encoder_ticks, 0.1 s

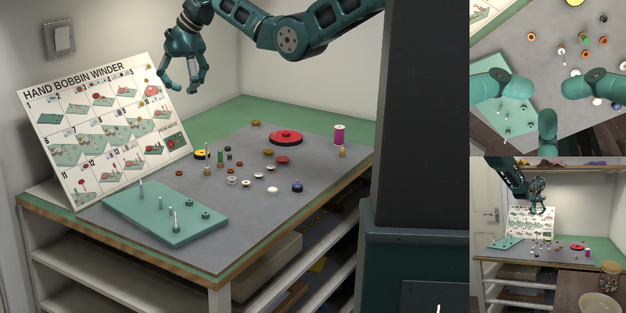R joints -52 49 62 22 -78 146, 419 490 224, 0 -1 -100, -5 -100 1, 28, tips 0 -22 137, 19 11 137, -19 11 137. Torso joints 811. Base. Camera -947 215 664, 91 11 -40, 11 -99 -2
1462,2602,2754,2303,1163,3709,28,0,-22,137,19,11,137,-19,11,137,811,0,0,2048

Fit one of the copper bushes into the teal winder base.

1462,2599,2761,2302,1161,3710,28,0,-22,137,19,11,137,-19,11,137,811,13,0,2070
